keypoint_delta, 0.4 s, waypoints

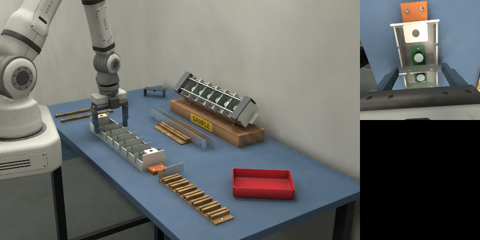R -233 632 1583, 1 100 1, 84 -1 54, 96. Base. Camera 670, 0 36 93, 100 0 0

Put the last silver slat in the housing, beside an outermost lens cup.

R509471487 B500500500
